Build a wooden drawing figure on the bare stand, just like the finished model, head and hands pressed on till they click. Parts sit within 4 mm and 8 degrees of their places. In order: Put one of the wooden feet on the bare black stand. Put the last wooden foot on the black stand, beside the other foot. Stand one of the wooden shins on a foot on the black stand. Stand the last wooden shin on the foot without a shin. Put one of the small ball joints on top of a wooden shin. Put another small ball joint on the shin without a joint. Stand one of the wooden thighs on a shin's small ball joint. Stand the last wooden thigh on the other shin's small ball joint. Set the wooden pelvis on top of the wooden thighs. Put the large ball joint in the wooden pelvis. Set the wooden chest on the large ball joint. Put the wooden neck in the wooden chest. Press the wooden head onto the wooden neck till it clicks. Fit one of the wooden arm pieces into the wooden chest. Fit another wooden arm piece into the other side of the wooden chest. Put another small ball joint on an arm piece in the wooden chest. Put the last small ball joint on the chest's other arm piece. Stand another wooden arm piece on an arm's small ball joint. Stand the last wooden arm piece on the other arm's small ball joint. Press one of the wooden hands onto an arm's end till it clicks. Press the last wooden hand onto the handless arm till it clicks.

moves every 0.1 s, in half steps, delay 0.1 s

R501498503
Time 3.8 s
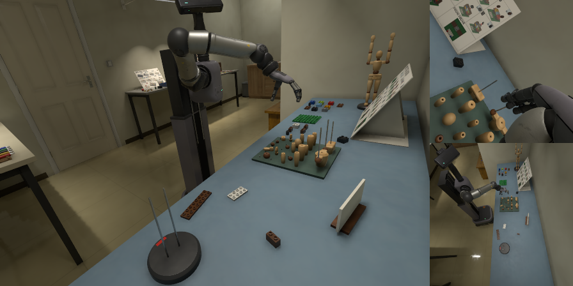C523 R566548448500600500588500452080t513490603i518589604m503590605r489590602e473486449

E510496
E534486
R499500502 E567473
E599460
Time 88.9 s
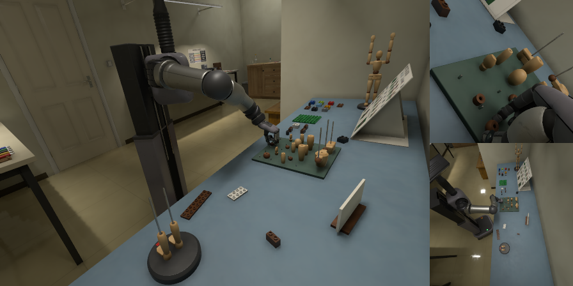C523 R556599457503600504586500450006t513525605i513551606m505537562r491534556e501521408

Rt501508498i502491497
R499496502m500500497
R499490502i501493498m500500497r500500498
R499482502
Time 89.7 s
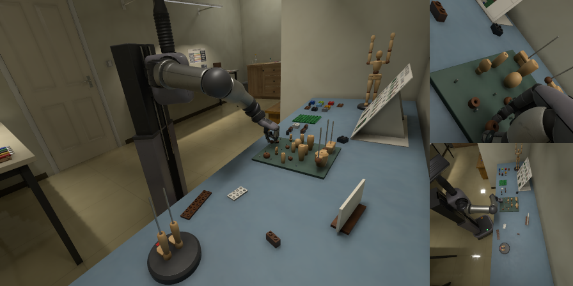C523 R556595457503600504586500450005t513525605i513550606m505537556r491534551e501519407

hold
hold
hold
R498494499500502500500
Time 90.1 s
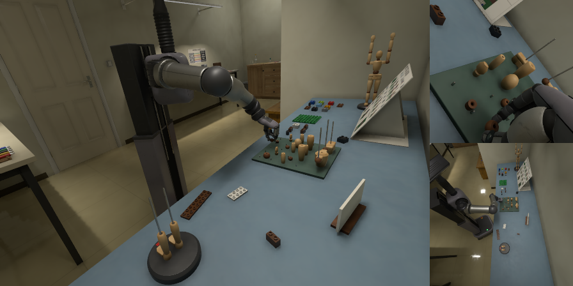C523 R556594457503600504586500450005t513525605i513550606m505537556r491535550e501518406

R495488496500504500500
R485480483500510500500e484498482
R475474468500518500500
R461468444500528500500
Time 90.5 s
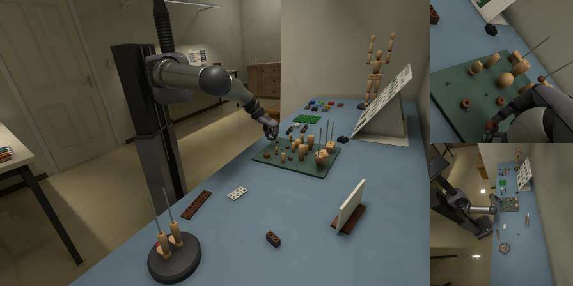C523 R554591454503600504583500445005t513525605i513550606m505537556r491535550e498518404

R448464428500538500500
R438462415500546500500
R430464408500550500500
R428464402498552499500
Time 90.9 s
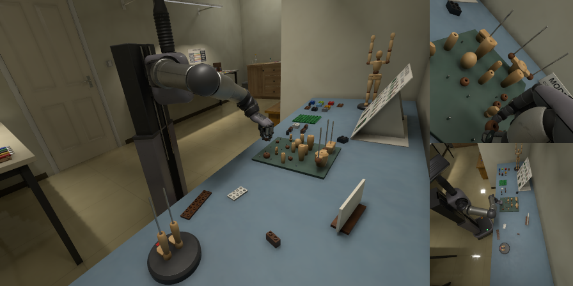C523 R543585440504600504566500425005t513525605i513550606m505537556r491535550e488514395

R426466402497554501500e418488452
R427464400497554501500e413494459
R427466400499554502500
R427464400499554502500
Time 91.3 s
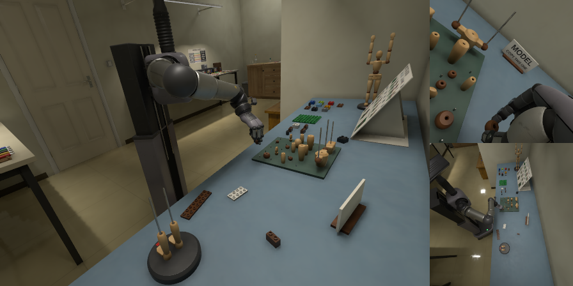C523 R530578421505600502537500407005t513525605i513550606m505537556r491535550e472512387

R427464400497554501500
R428464402497554501500
R428466402497554501500
R428466402499554502500
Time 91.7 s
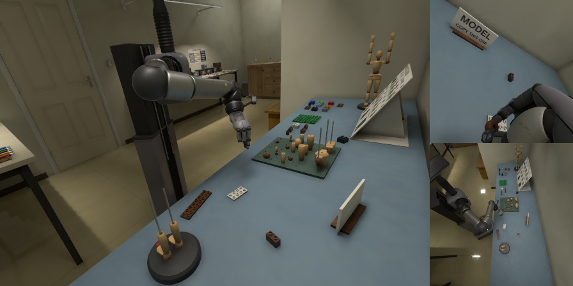C523 R516571400505600499500499400005t513525605i513550606m505537556r491535550e454511383

R428464402497554501500
R428464402497554501500
R429464401497554501500
R429464401499552502500
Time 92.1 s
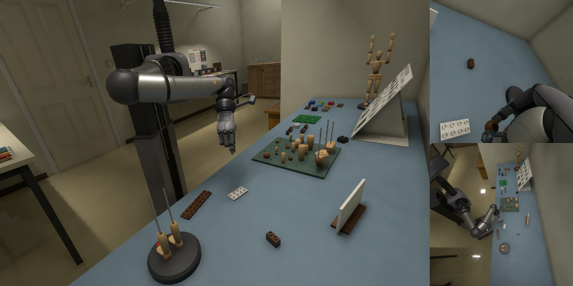C523 R504566384504600497471499404005t513525605i513550606m505537556r491535550e438512384

R429464401499552502500
R428464402499552502500
R428464402497554501500
R428464402497554501500
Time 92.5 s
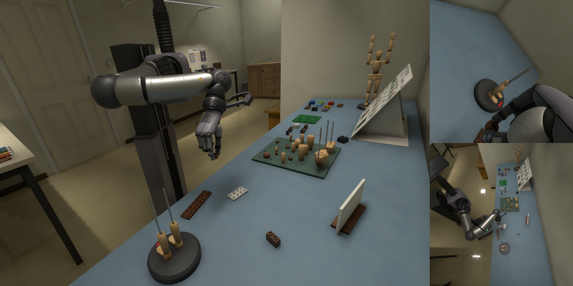C523 R491559366503600496441499419005t513525605i513550606m505537556r491535550e428514386

R429464401497554501500e478494506
R429464401499552502500e488480502
R430466403499552502500
R436470410497548501500
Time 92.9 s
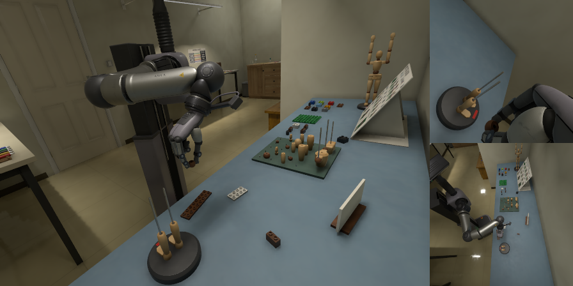C523 R477552345501600496415498447005t513525605i513550606m505537556r491535550e426512387

R444478422498544499500
R457486438497534501500
R468494456497524501500
R480500474497514501500
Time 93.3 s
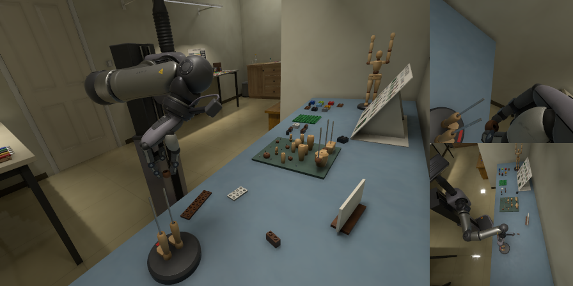C523 R469550335500600495407498464005t513525605i513550606m505537556r491535550e428510386

R492502488
R497502497
hold
R502500501
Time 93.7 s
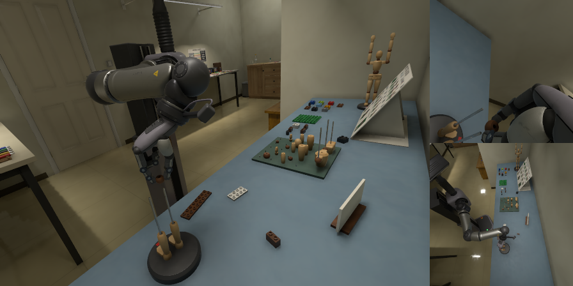C523 R468551333499600495406498467005t513525605i513550606m505537556r491535550e428510386

hold
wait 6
R503504503
R502508505502500501500
R502514505
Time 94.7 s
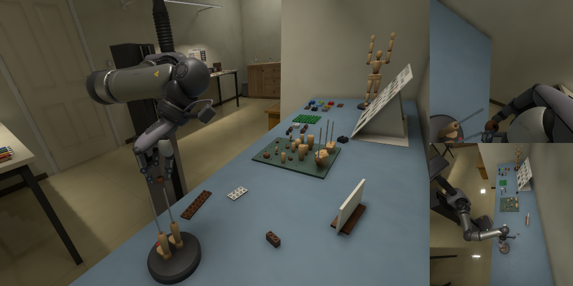C523 R468552333499600495406498467005t513525605i513550606m505537556r491535550e428510386

R501516503502502501500
R501516503
R501514503
R501510503
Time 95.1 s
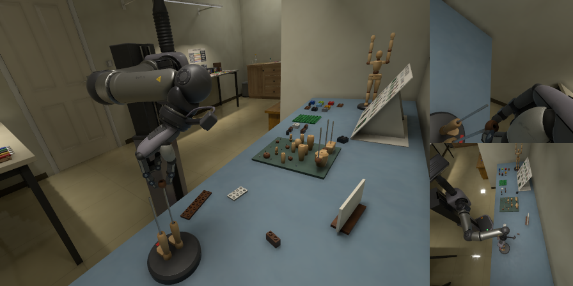C523 R469555333499600496406498467005t513525605i513550606m505537556r491535550e429510386

R499506502
hold
hold
R501500503
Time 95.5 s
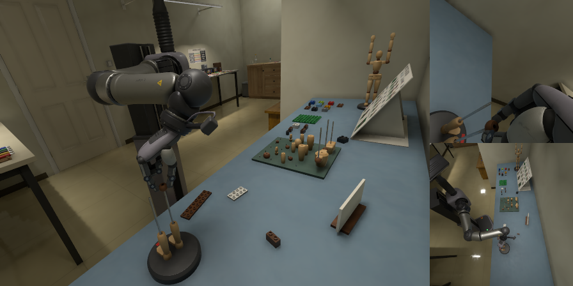C523 R468556333499600496406498467005t513526605i513550606m505537556r491535550e429511386

hold
hold
R501502503
R501508503498500499500
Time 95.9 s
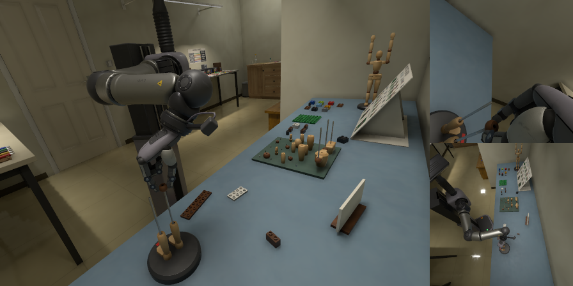C523 R468556333499600496406498467005t513525605i513550606m505537556r491535550e429511386

R501520503493498497500
R500532504485498494500
R500546506477498493500
R500556506472500490500
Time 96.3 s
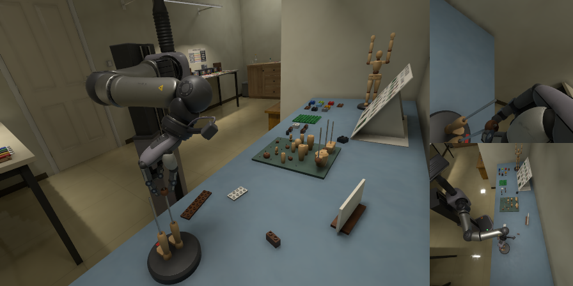C523 R469561333501599490406498467005t513526605i513550606m505537556r491535550e426511387

R500566506475500492500
R500570506482500492500
R500564504
R501552503
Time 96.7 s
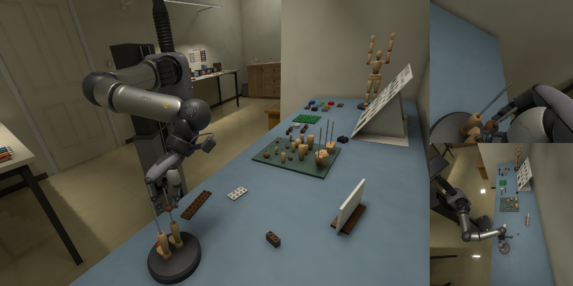C523 R468573334506597476406498467005t513526605i513550606m505537556r491535550e424512387

R501534503
R501518503
hold
hold
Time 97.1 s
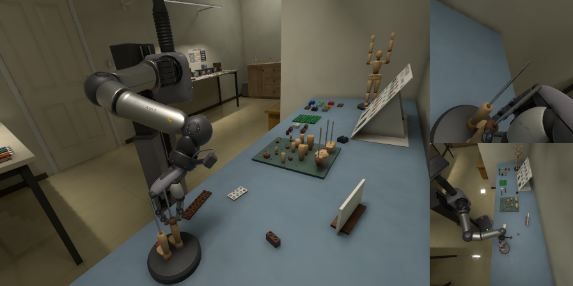C523 R468579334507597475405498467005t513526605i513550606m505537556r491535550e426512387

hold
Rt500504499i501495498
Rt499500500i500499500
Rt500498500i500502500
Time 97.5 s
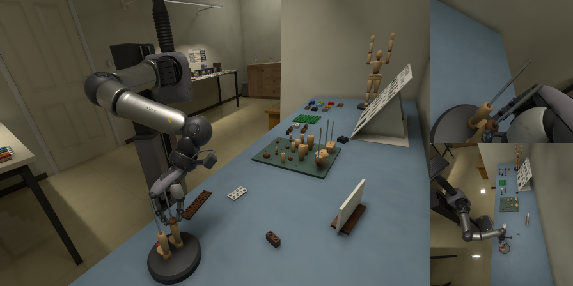C523 R468579334507597475406498467006t513525605i513551606m505537556r491535550e426512387

Rt500497500i499503500
Rt500496500i499504500
Rt500493499i499509499m500500502r500500501
Rt500497499i500507499m500501503r500499503
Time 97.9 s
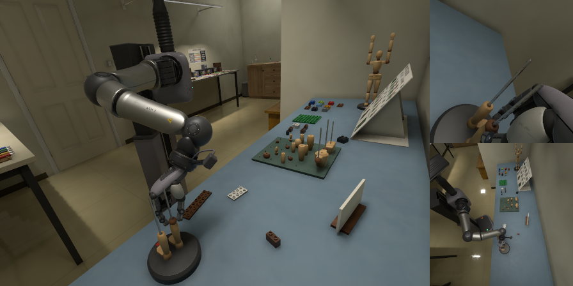C523 R468579334507597475406498467012t513521605i512555606m505537556r491535550e426512387

Rt500499500i500504499m500501503r500499504
Rm500500502r500499504
Ri500499500m500500502
R501496503
